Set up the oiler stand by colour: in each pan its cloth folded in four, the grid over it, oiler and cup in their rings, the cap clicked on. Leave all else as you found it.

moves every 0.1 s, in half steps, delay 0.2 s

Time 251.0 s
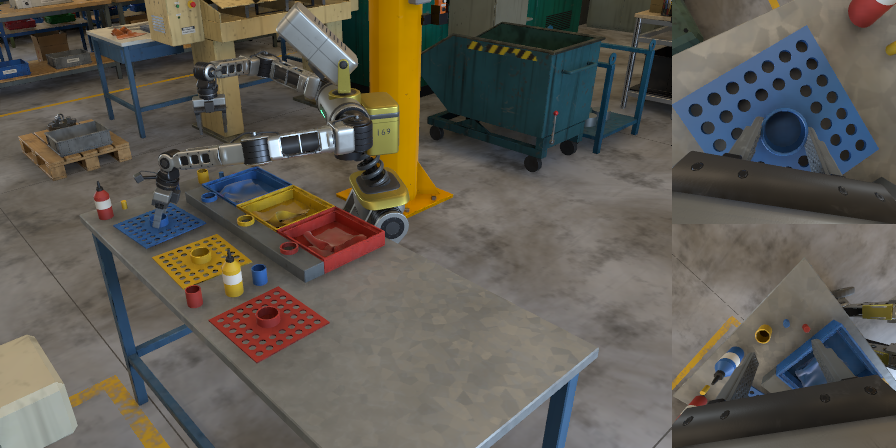C529 R383688766500600500598500518075e425643823 L351725675466594500499500600056e438661655

L523430519500502500500e511446480
L542452534500504500500
L560478547
L567494552500504498500
L567498554
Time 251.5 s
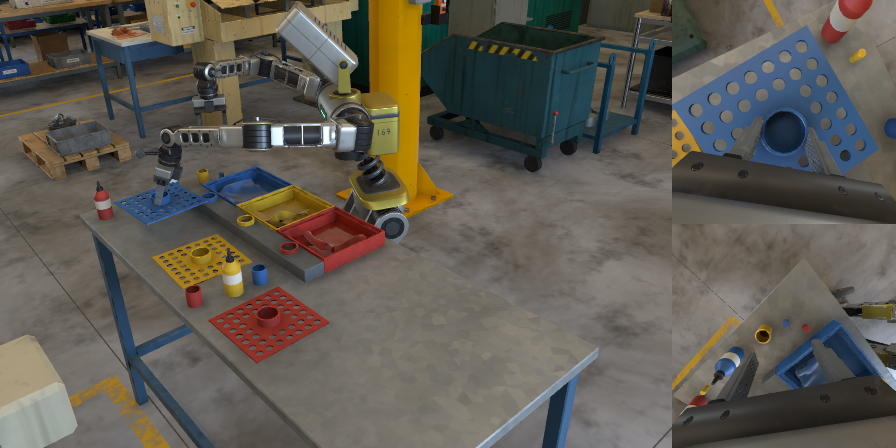C529 R383688766500600500598500518075e425643823 L358709681465594500501500600056e442648648

L565498555500504500500
L565500555
L567500554502504500500
L567498554
L565498555500504498500
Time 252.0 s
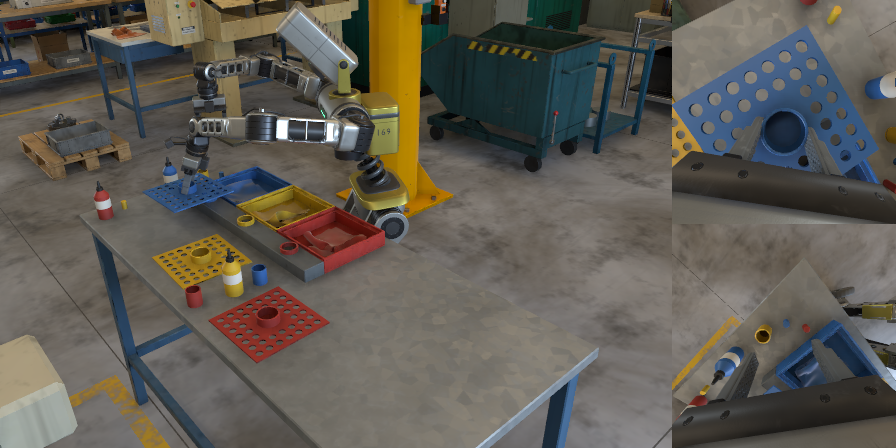C529 R383688766500600500598500518075e425643823 L376709695465594501504500600056e445642644

L566498556500504498500
L568500556500504500500
L567500554e497478523
L567498552e496478529
L565500553e495482531
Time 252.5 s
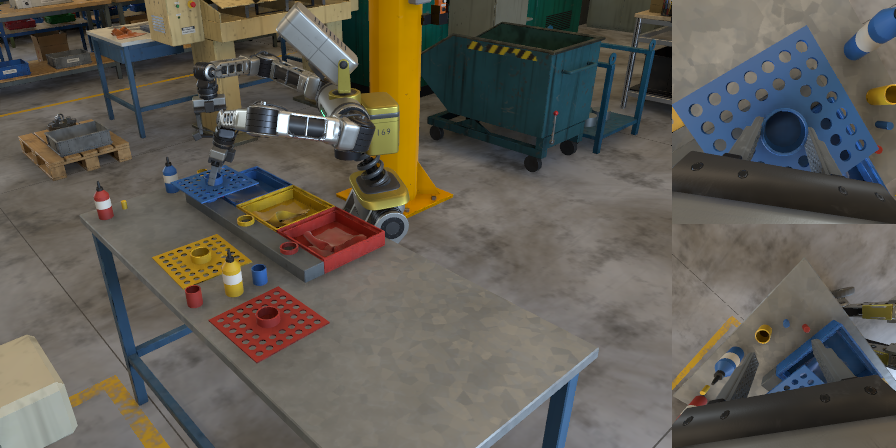C529 R383688766500600500598500518075e425643823 L395709710465594502507500600056e445637648

L563502551
L558508548
L544522536
L528532522
L514532510
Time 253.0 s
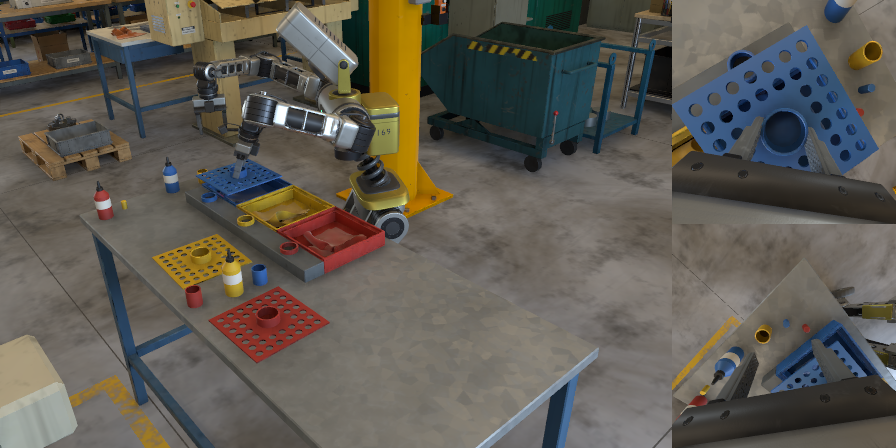C529 R383688766500600500598500518075e425643823 L411710724465594502507500600056e443634657

L505526505
L500514502
L500504500
hold
hold
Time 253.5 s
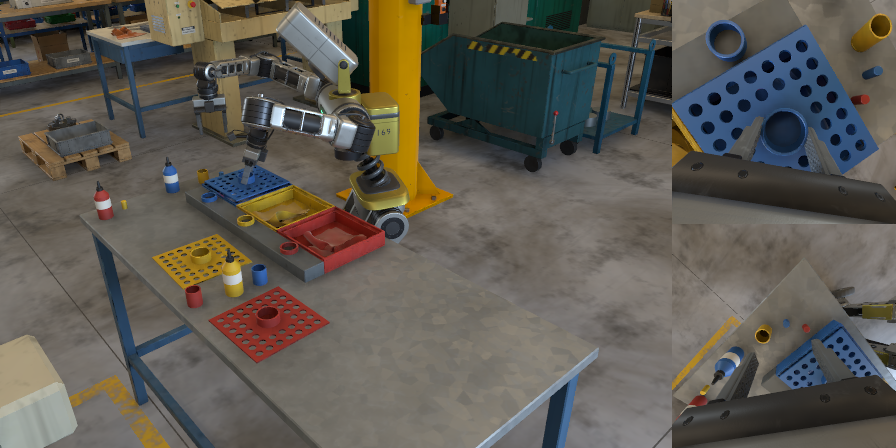C529 R383688766500600500598500518075e425643823 L414717726466594503507500600056e441637659

L500500498
L500502498
L500506498
L500508498
L500508498
L500508500
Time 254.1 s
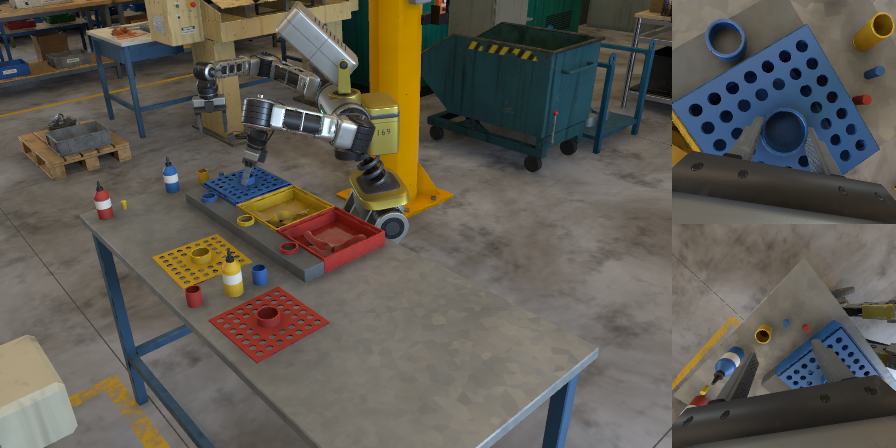C529 R383688766500600500598500518075e425643823 L414718726466594503507500600056e441638659

L500506500
L500506500
hold
L500502500
hold
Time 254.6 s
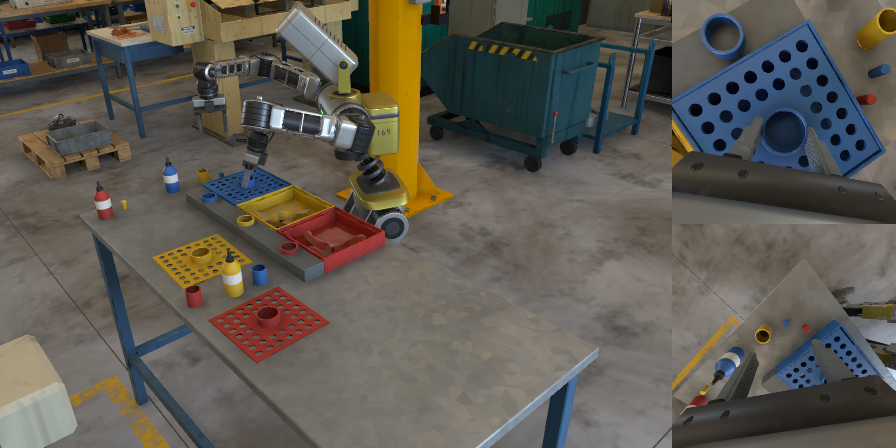C529 R383688766500600500598500518075e425643823 L414720726466594502507500600056e440639659

hold
L500502500500500500510
L500502500500500500508
hold
hold
L502500500500500500512
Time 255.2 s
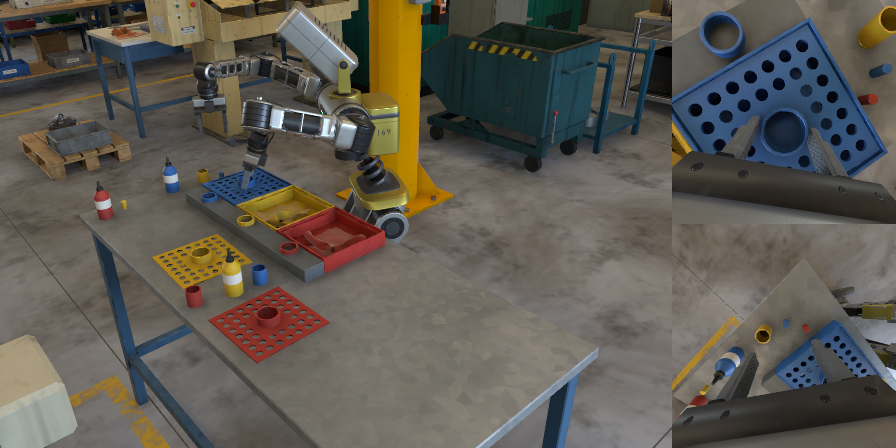C529 R383688766500600500598500518075e425643823 L414721726466594503507500600064e440639659

hold
hold
hold
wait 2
L506482499
L512462498
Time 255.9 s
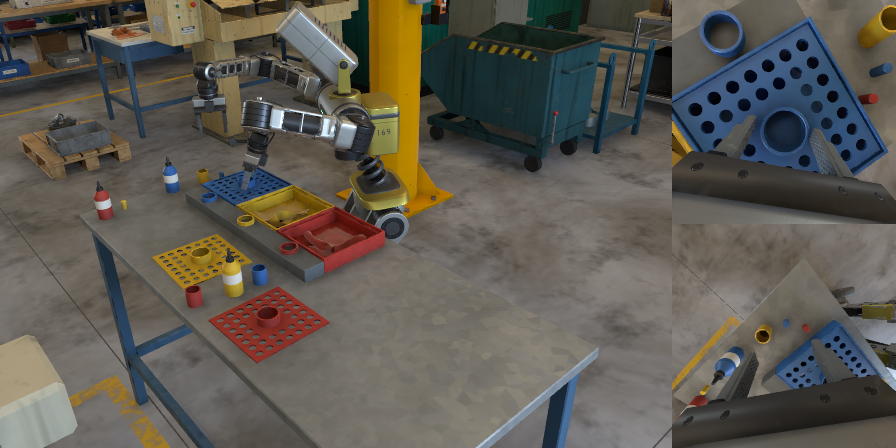C529 R383688766500600500598500518075e425643823 L414721726466594503507500600076e440639659

L519444493e518460487
L520434483500502498500
L511440456497508494500
L499456429494514491500
L485478415494520489500
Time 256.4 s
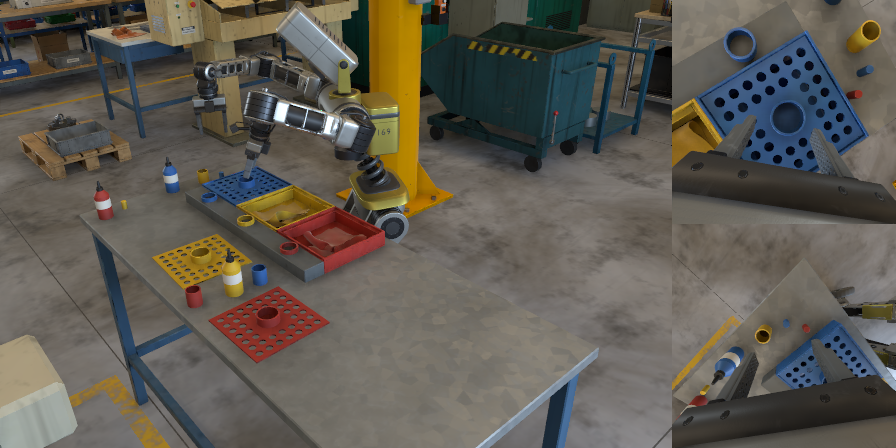C529 R383688766500600500598500518075e425643823 L418706721467594503510501600076e446631652

L478496410492522487500
L476504409492522485500
L474504409492524485500
L473504407492524487500
L475502407492524487500
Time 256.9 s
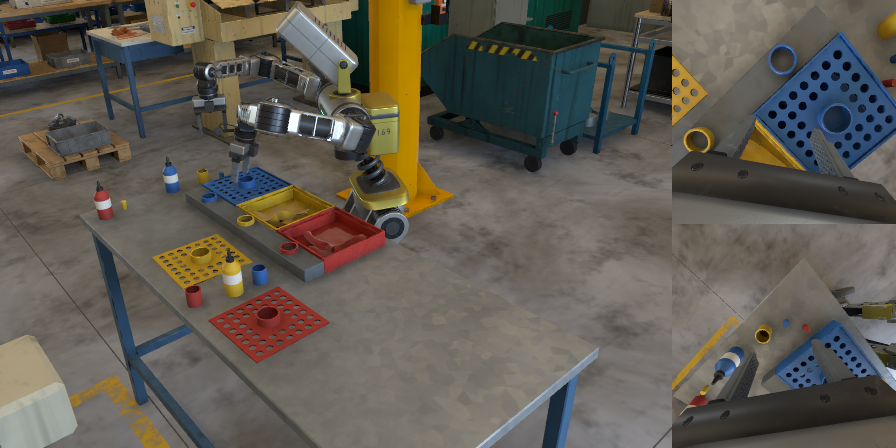C529 R383688766500600500598500518075e425643823 L412704696480598502530504595076e455635632

L475502407492524485500e525512468
L474502409492524485500e520512475
L474502409492524487500e515512481
L476504409492524487500e512512484
L476502409492524487500e508510489
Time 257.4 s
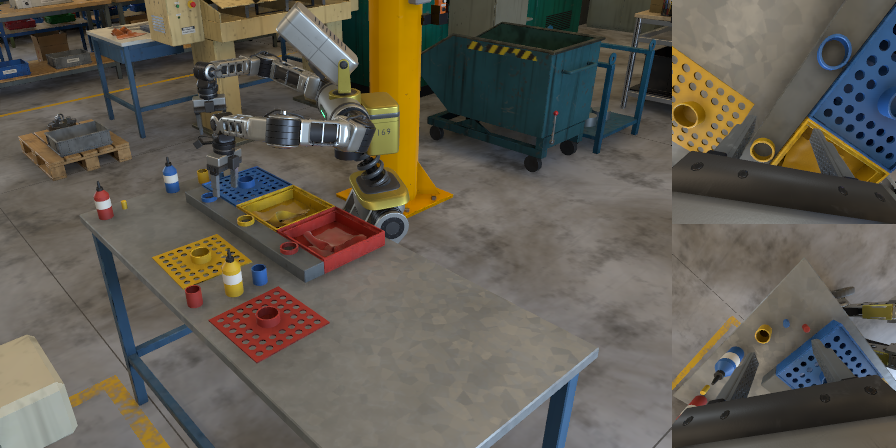C529 R383688766500600500598500518075e425643823 L406704671493600498552505586076e462639623

L474504409492524487500
L473504407492524487500
L473502407492524487500
L476504409492524487500
L476508411492524487500
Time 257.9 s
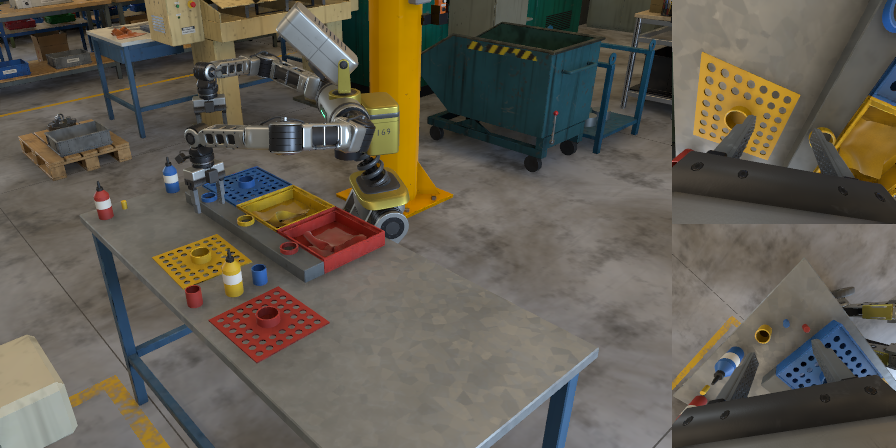C529 R383688766500600500598500518075e425643823 L399705645505600492570502572076e462643622

L481526418493516491500
L487548427495508497500
L494568448498504498500
L501576469
L506570485
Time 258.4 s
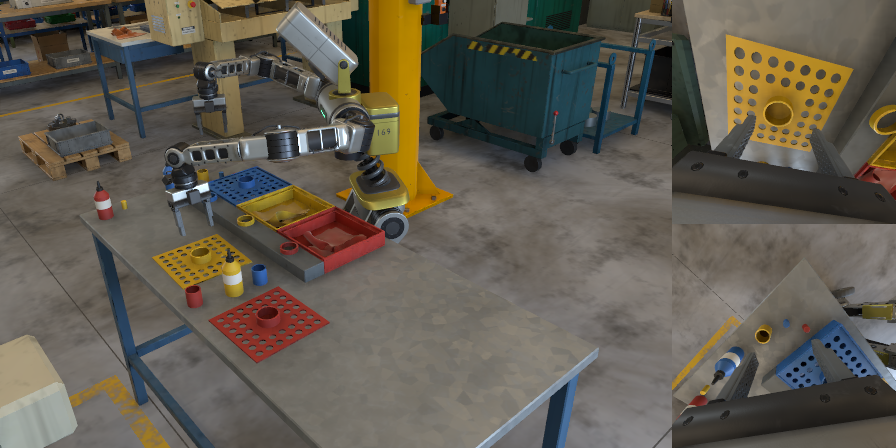C529 R383688766500600500598500518075e425643823 L394715625511599487578499562076e459650623

L507558491
L505544495
L503532495e502506500
L502516498
hold
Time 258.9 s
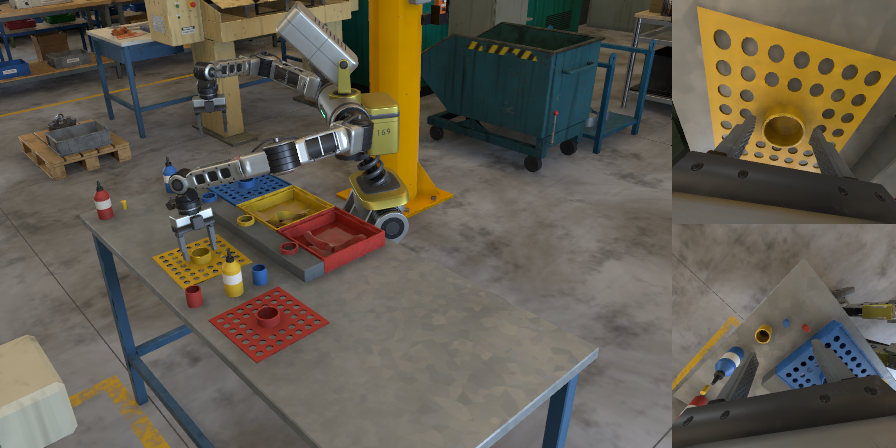C529 R383688766500600500598500518075e425643823 L396730622511598486579500562076e459656622

hold
L500500500
L500500500500500500474
hold
hold
hold
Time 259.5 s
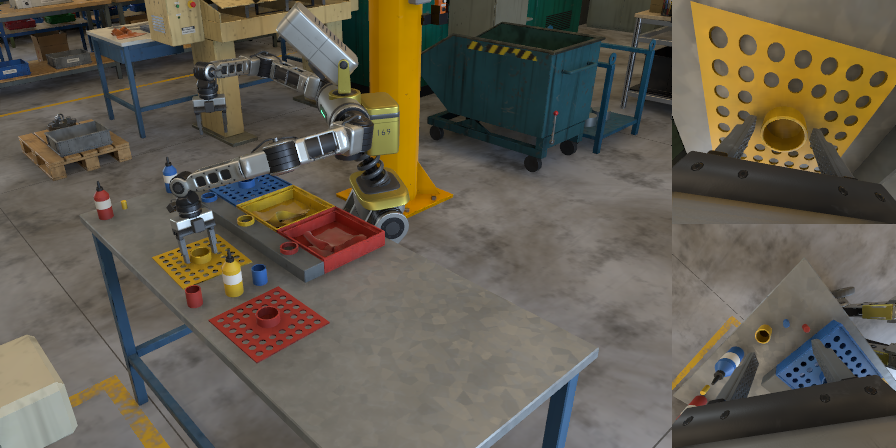C529 R383688766500600500598500518075e425643823 L396730622511598486579500562057e459656622

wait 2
L500484500500500500490
L500464500
L500442500
L502428502
L508422511
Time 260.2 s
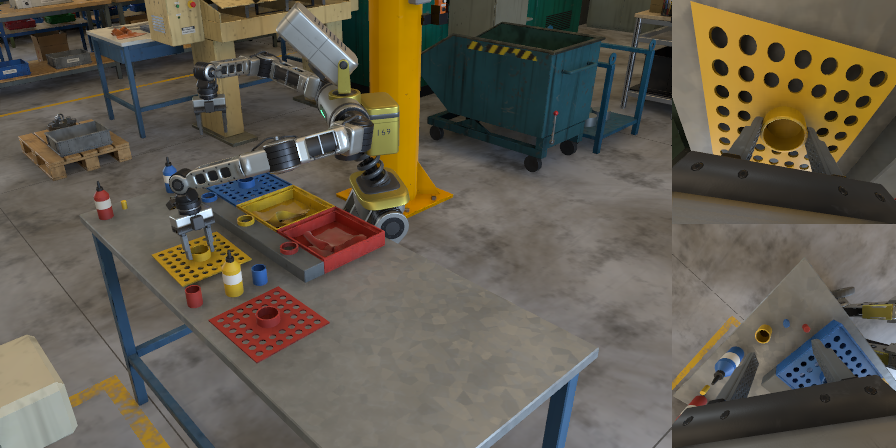C529 R383688766500600500598500518075e425643823 L396725622511598486579500562057e460653622

L518426522
L536452539500498500500
L551480555
L559494564500498500500
L559498566
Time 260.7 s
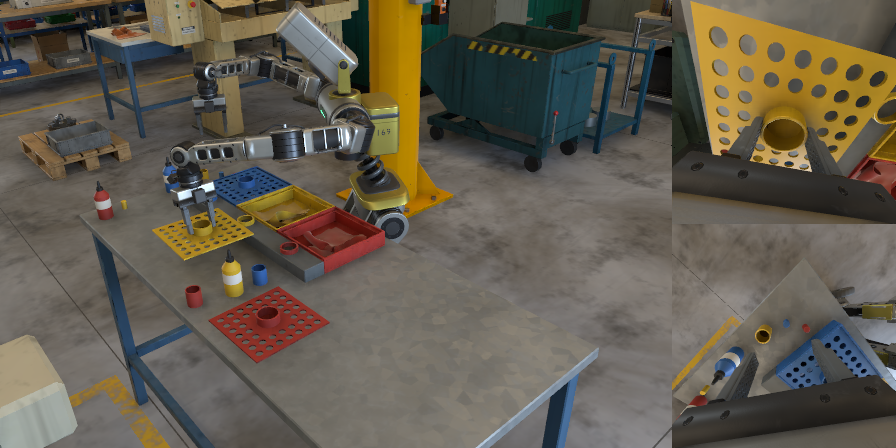C529 R383688766500600500598500518075e425643823 L402709628510599486578500562057e466645618

L559498566502498498500e522488488
L561500565502498498500e517486493
L559500566
L559500566500498500500
L559500566
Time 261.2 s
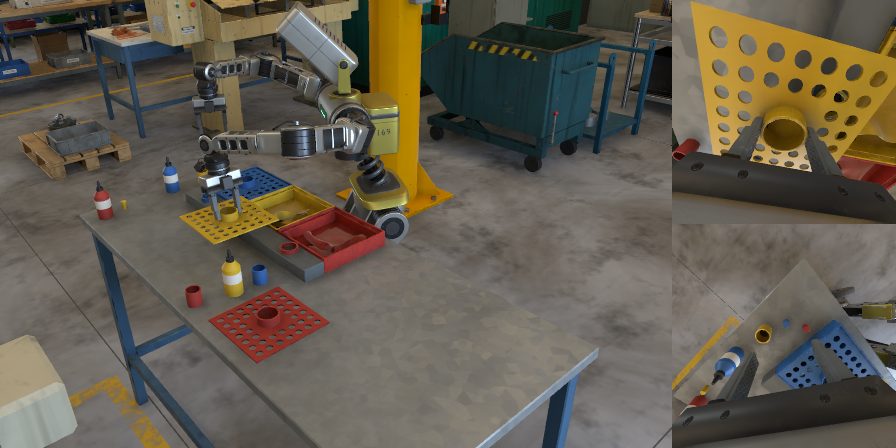C529 R383688766500600500598500518075e425643823 L418708646511598486577500563057e472642615

L559500566502498498500
L559500566502498498500
L559500566
L559500566e484484515
L559498564e481480519
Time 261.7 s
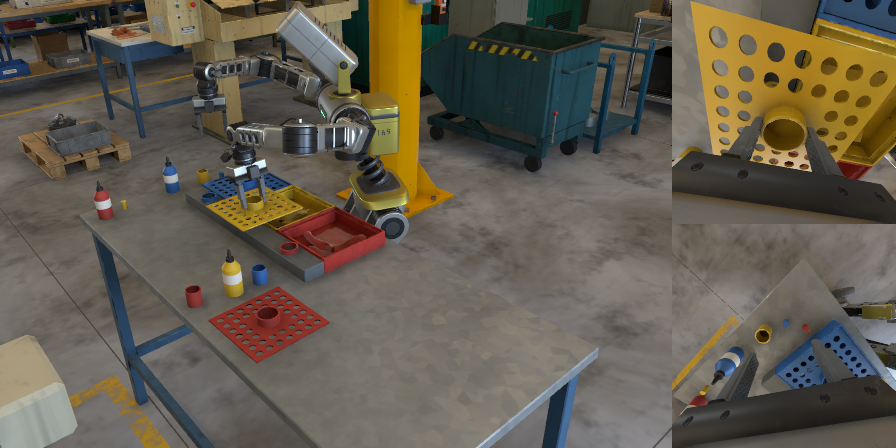C529 R383688766500600500598500518075e425643823 L434709664511598487576500565057e471641616

L556502560e475484524
L551508555
L537522543
L524534527
L512534512
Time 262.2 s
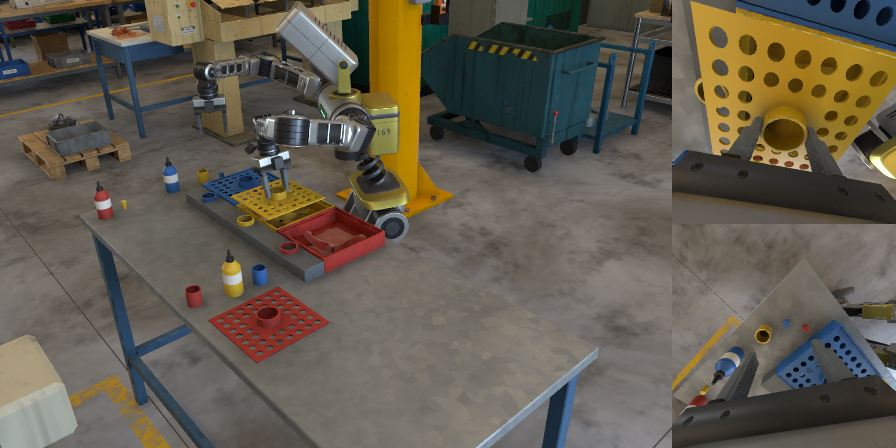C529 R383688766500600500598500518075e425643823 L449710680511598486576500565057e464637622

L503528504
L500514500
hold
hold
L500502500
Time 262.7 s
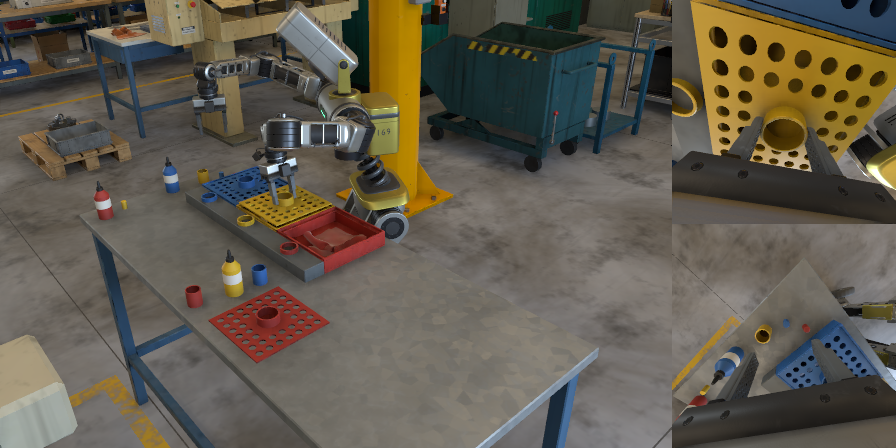C529 R383688766500600500598500518075e425643823 L451717683511598487576500565057e462640623

L500506500
L500508500
L500510500
L500510500
L500508500
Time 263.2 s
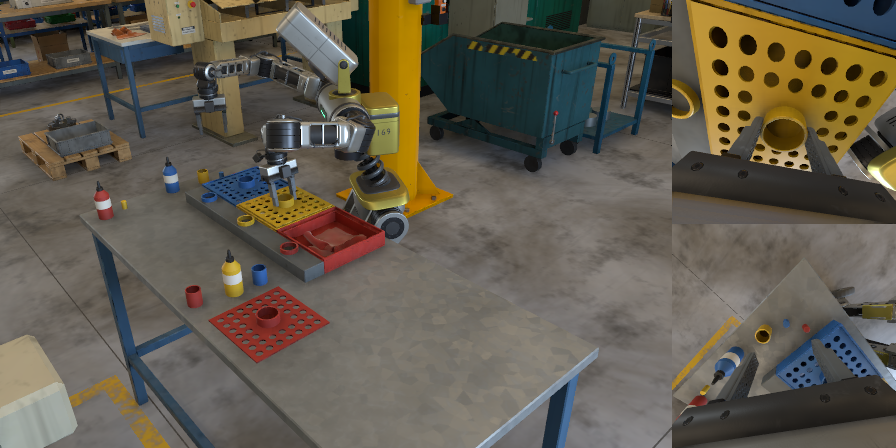C529 R383688766500600500598500518075e425643823 L451719683511598487576500565057e461641623

L500506500
L500504500
hold
hold
L500502500500500500510
L500502500500500500506
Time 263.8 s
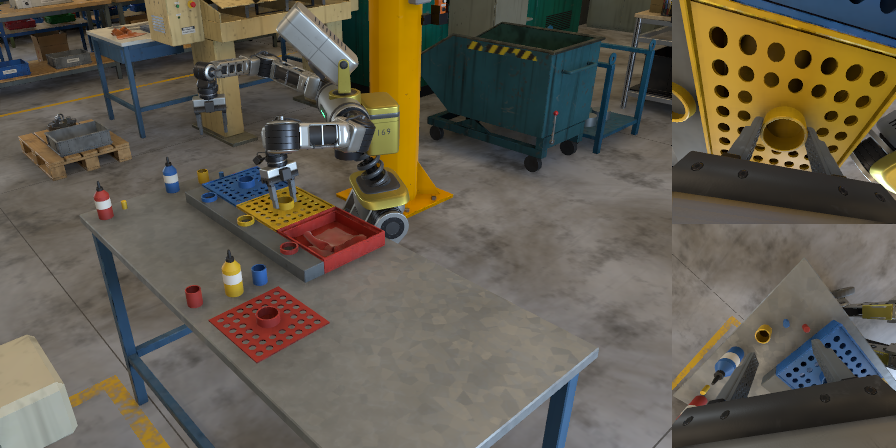C529 R383688766500600500598500518075e425643823 L451720683511598487576500565057e460642624

L500502500
hold
L500500500500500500512
hold
hold
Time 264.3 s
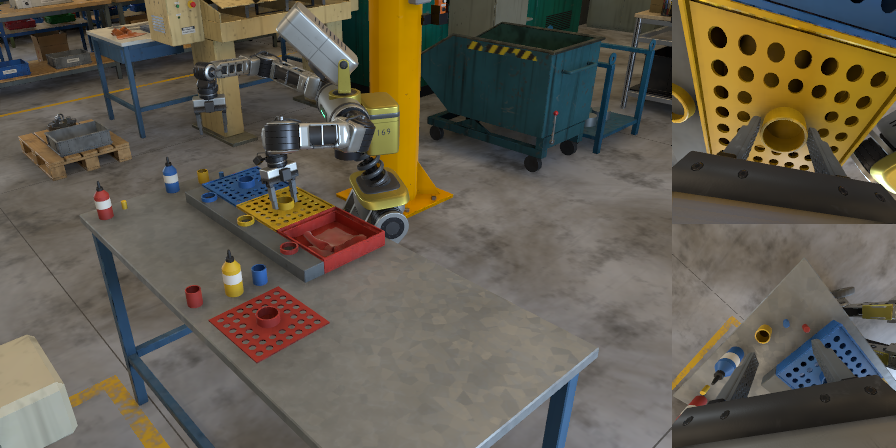C529 R383688766500600500598500518075e425643823 L451721683511598487576500565074e460642624

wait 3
L498482502
L496460503
L493440497
L496428486500498500500e534464487
L500432460500492502500e559472466
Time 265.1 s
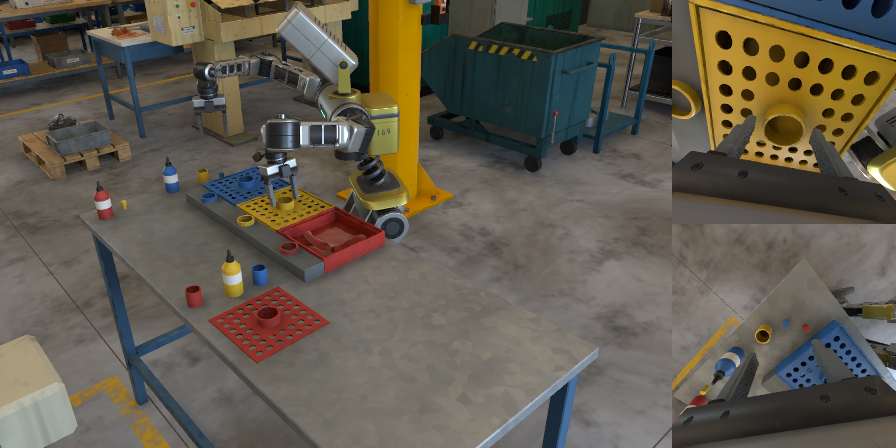C529 R383688766500600500598500518075e425643823 L451715683511598487576500565075e463639623

L504444435500484502500e581492447
L509466416502478502500e594518439
L514484407501476504500e602532441
L515494402501474504500
L513496405501474504500
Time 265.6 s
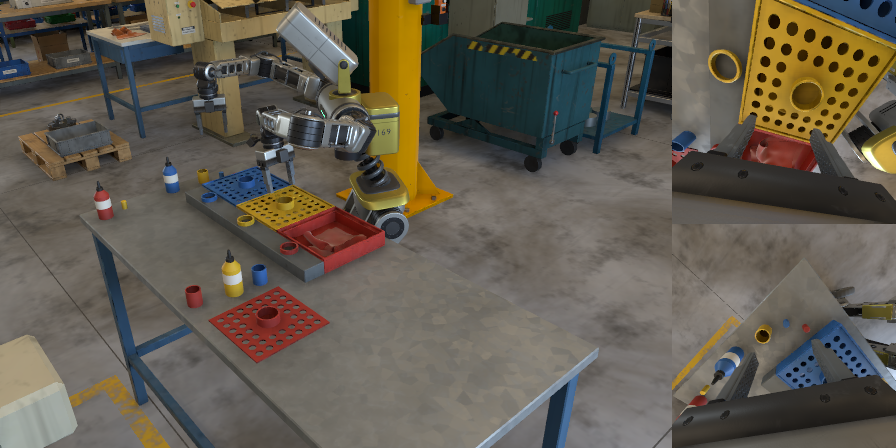C529 R383688766500600500598500518075e425643823 L452700667511599490567501574075e485639610

L513496403501474504500
L513496403499474504500
L513498403499474504500
L513498401501472504500
L513498401501472504500
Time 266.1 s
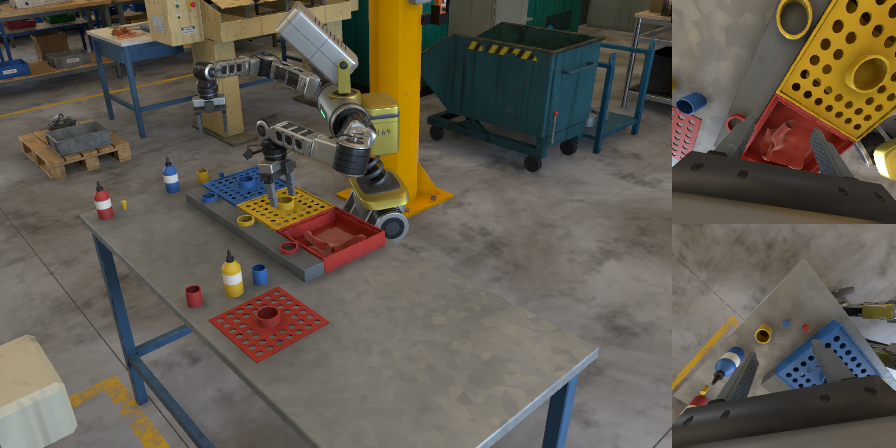C529 R383688766500600500598500518075e425643823 L456699641508599494547502588075e511654602

L509498401498474502500
L505498400498474502500
L501500401499474504500
L498502399499474504500
L494504400499472504500
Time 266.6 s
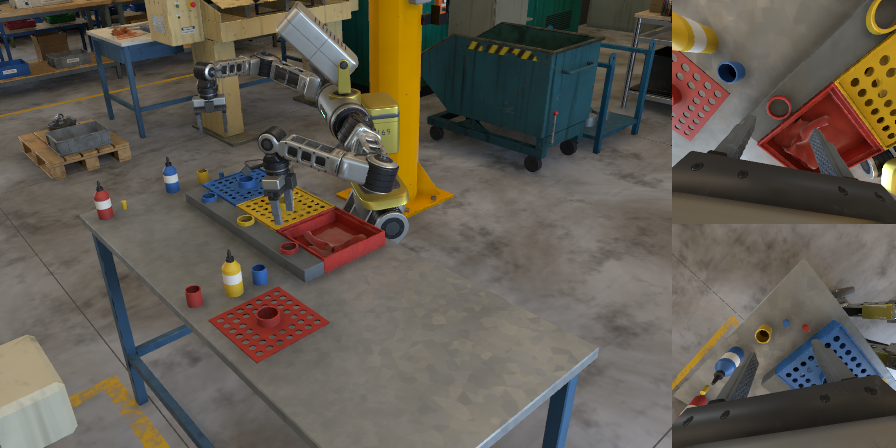C529 R383688766500600500598500518075e425643823 L458698614506600497523501597075e524663604

L490506400499472504500
L486506401501474504500
L486506401501474504500
L486506401499474504500
L486506401497476505500
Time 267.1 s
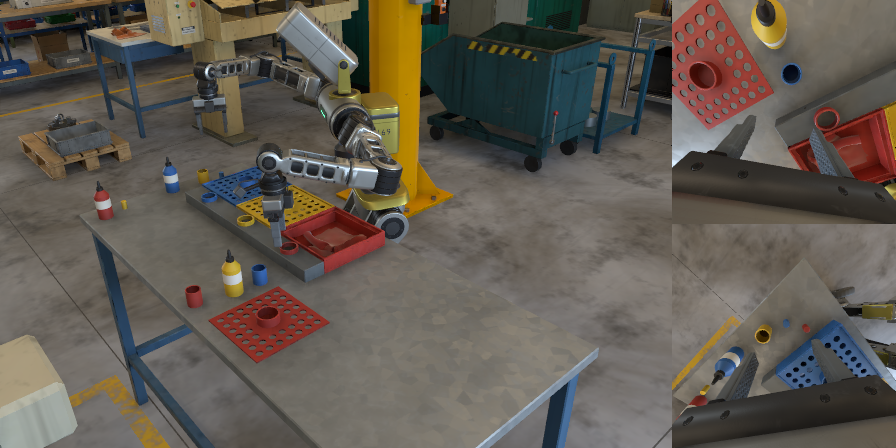C529 R383688766500600500598500518075e425643823 L457699587503600500497500600075e523662603

L486508401499480504500
L485514403498488502500e445468499
L485524405e435462500
L487542417e434474502
L491562433e436500502
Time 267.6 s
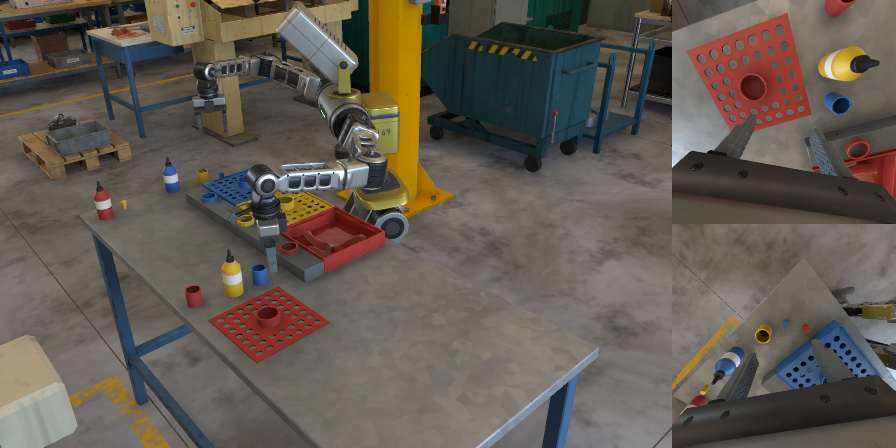C529 R383688766500600500598500518075e425643823 L454703561500600502480498598075e510655602

L493578457e452512504
L495584479e470518503
L496574490e482522501
L497562496
L498548498
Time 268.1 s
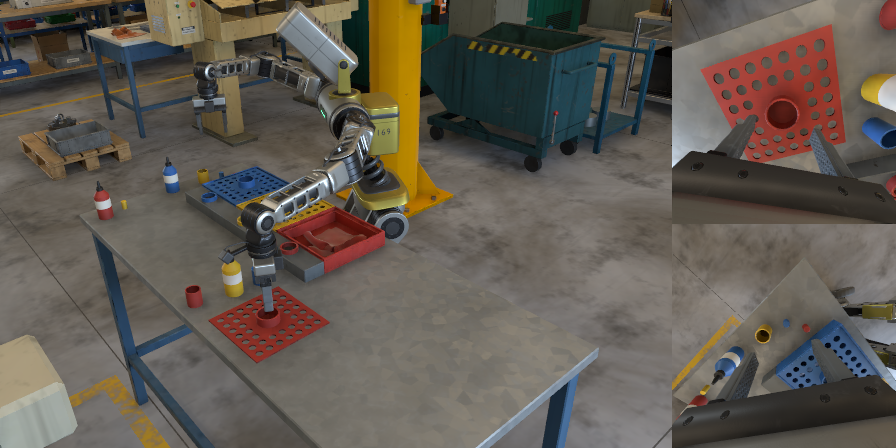C529 R383688766500600500598500518075e425643823 L453721549500600501480499598075e498658603

L498532498
L498516500
hold
hold
hold
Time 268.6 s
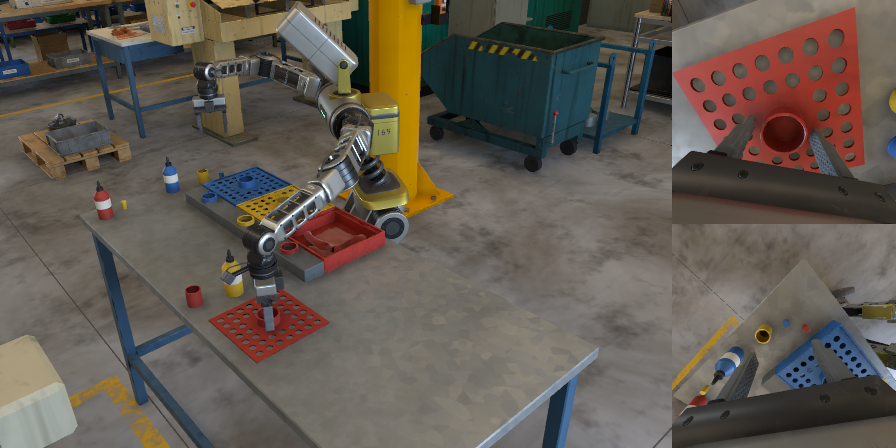C529 R383688766500600500598500518075e425643823 L452731548500600500480500598075e497660603

L500500500500500500475
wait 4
L500500500500500500490
hold
hold
L500484500
L500464500
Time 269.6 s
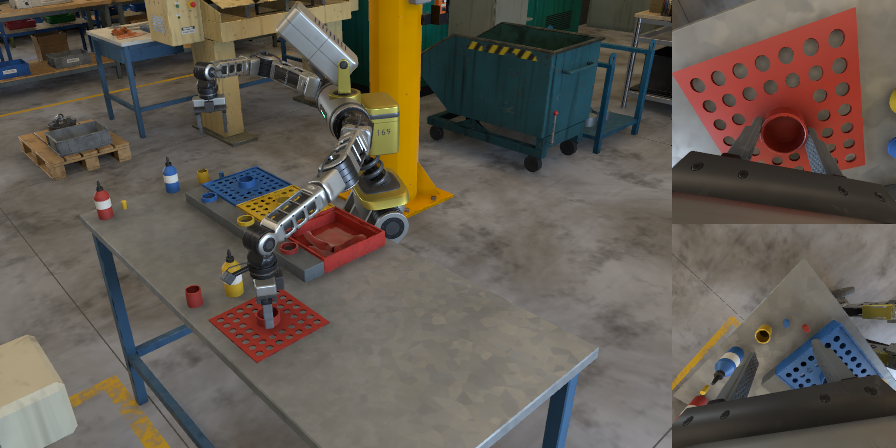C529 R383688766500600500598500518075e425643823 L452731548500600500480500598057e497660603

L500442500
L502428502
L510424511
L522428523
L541448540
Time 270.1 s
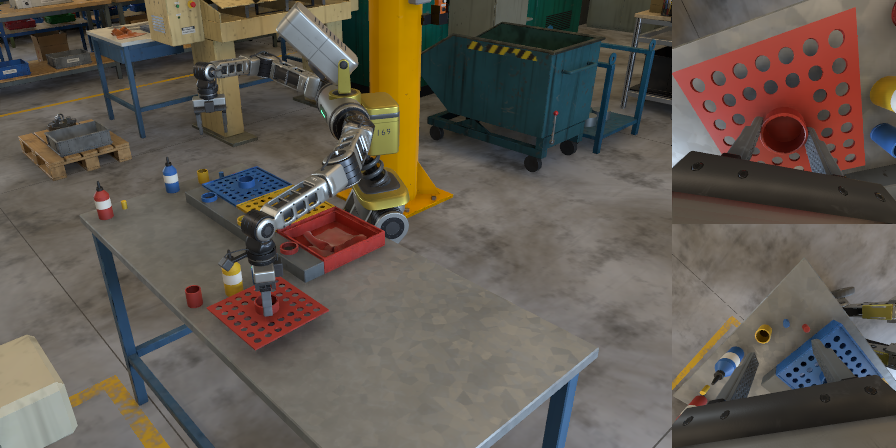C529 R383688766500600500598500518075e425643823 L453717549500600500480500598057e502656603

L555472554
L562488559
L562494561502502500500
L563498563
L563498565
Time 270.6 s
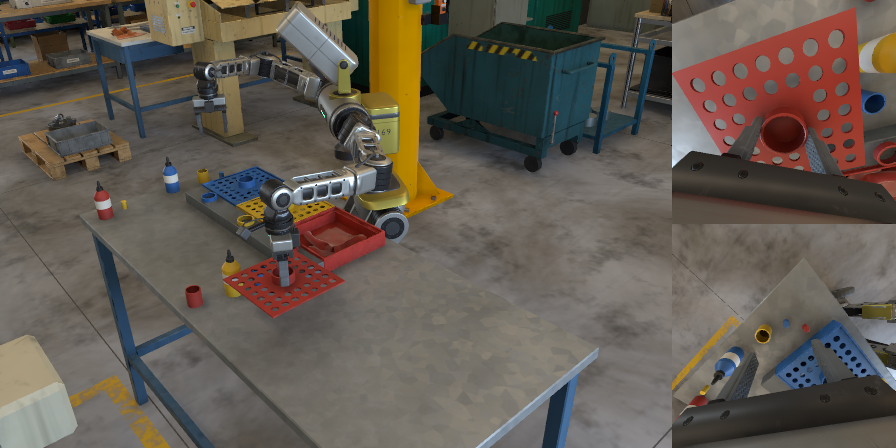C529 R383688766500600500598500518075e425643823 L466707561499600499480501598057e526665604

L556498570
L548500575e561520529
L535500580502502498500e559496527
L524500585e548482523
L514502589e544474521
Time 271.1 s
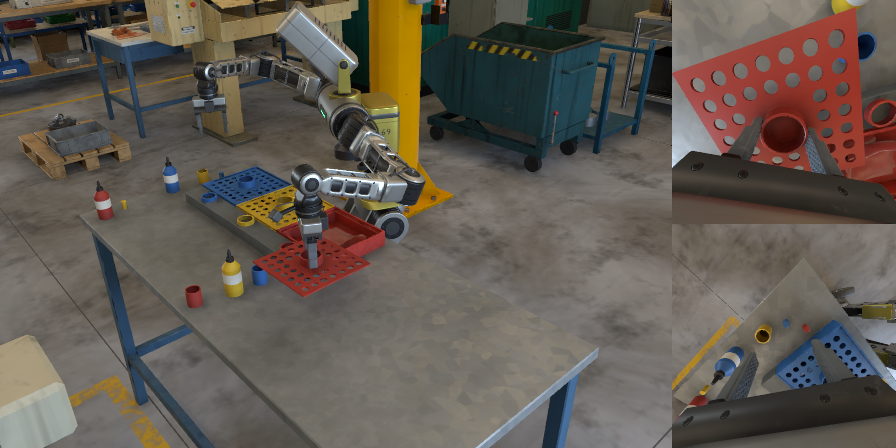C529 R383688766500600500598500518075e425643823 L480707580499600499481501598057e544672612

L508504590e540468520
L505502586e533466517
L505502582e520476513
L505502570
L505502558
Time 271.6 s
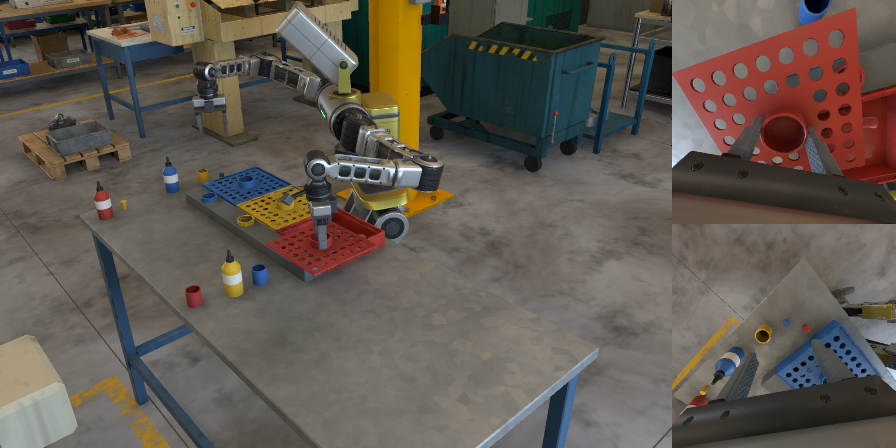C529 R383688766500600500598500518075e425643823 L484707603500600499482501598057e554666617

L503502544
L501502530
L501500516
hold
hold
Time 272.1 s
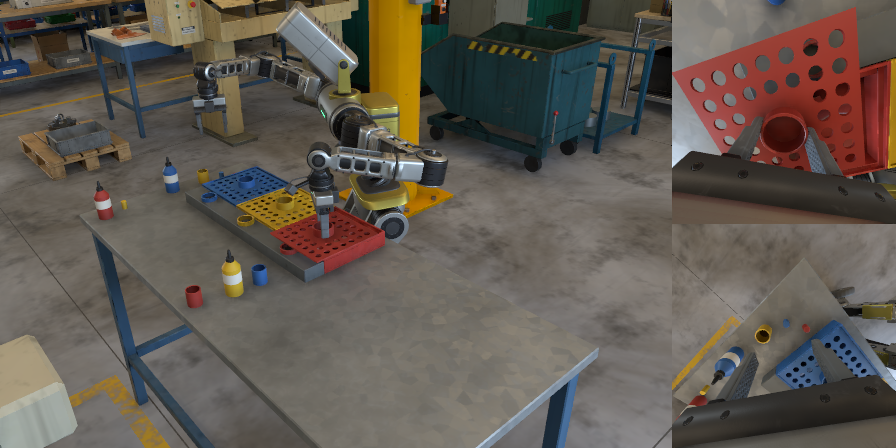C529 R383688766500600500598500518075e425643823 L484708616500600500482500598057e556665618

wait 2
L498500500 B500500501
R500500498 B500500502
R499500496 L498498500 B500500503
R499500496500498500500 L496498501 B500500504
R499500496 L494498501500502500500 B500500505
